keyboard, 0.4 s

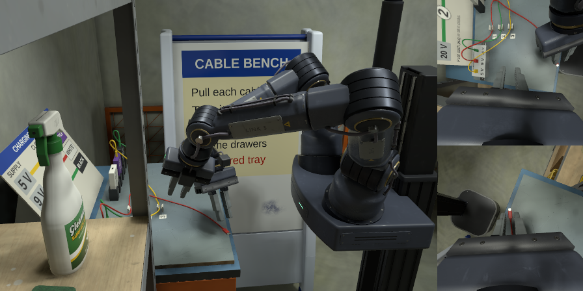R 17 568 881, 24 89 -38, -84 0 -54, 17. L -98 459 818, -33 87 36, 94 31 11, 20. Base. Camera 630, 0 38 92, 100 0 0

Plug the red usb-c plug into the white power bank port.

R> d1 f18 s1 q2
